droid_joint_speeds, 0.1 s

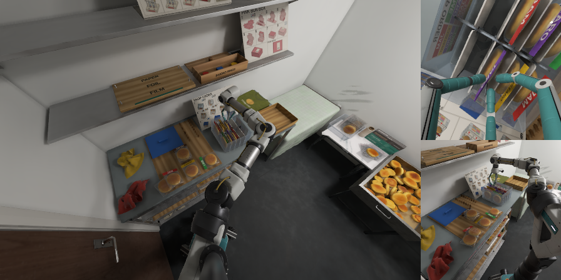R joints 73 112 -78 80 97 -83 -78, 178 -861 158, 4 -4 -100, 69 72 0, 20, tips 0 -16 200, 14 8 200, -14 8 200. Torso joints 390. Base. Head -68 56. Camera 14 -80 1053, 21 -51 -84, -93 -37 0

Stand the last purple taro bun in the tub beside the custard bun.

[-0.02, -0.04, -0.15, -0.01, 0.01, 0.15, 0.05, 0.89, 0.000, 0.000, 0.000, 0.000, 0.000, 0.000, 0.000, 0.000, 0.000, 0.000, 0.000, 0.000, 0.00, 0.00, 0.00]
